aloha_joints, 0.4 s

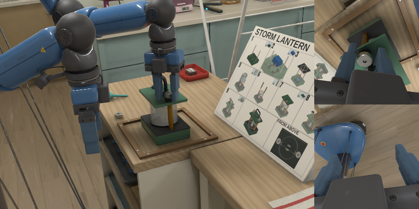R joints 27 -13 128 0 -114 -27, 312 -334 160, 1 0 -100, 0 -100 0, 94. L joints -39 30 71 0 -100 -79, 496 -115 145, 1 0 -100, -89 46 0, 35. Torso joints 841. Base. Camera 404 -1067 539, 6 91 -40, 99 -10 -8
[-0.674, 0.519, 1.231, -0.006, -1.747, -1.373, 0.37, 0.474, -0.228, 2.234, 0.001, -1.994, -0.476, 1.00, 0.841, 0.000, 0.000, 0.000]

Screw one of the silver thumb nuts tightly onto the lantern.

[-0.666, 0.545, 1.186, -0.007, -1.734, -0.447, 0.37, 0.474, -0.229, 2.235, 0.001, -1.994, -0.476, 1.00, 0.841, 0.000, 0.000, 0.000]
